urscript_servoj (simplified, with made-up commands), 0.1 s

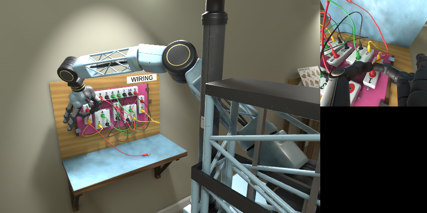R joints -90 51 44 59 -63 77 -45, -154 890 997, 33 38 -86, -94 8 -33, 0, tips 0 -13 158, 30 116 163, 0 8 160, -30 115 165. Torso joints 336. Base. Camera -499 -143 1342, 58 76 -29, 79 -61 -1
servoj([-1.5744, 0.8845, 0.7766, 1.0308, -1.1062, 1.3406, -0.7923])
rq_move(255)
set_thumb([0.000, -0.013, 0.158])
set_index([0.030, 0.116, 0.163])
set_middle([0.000, 0.008, 0.160])
set_ring([-0.030, 0.115, 0.165])
set_torso([0.336])
set_base([0.000, 0.000, 0.0000])

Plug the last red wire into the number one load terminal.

servoj([-1.5819, 0.8994, 0.7723, 1.0023, -1.1088, 1.3439, -0.8063])
set_thumb([0.000, -0.007, 0.155])
set_index([0.030, 0.109, 0.169])
set_middle([0.000, -0.001, 0.155])
set_ring([-0.030, 0.108, 0.170])
set_base([0.000, 0.000, 0.0002])
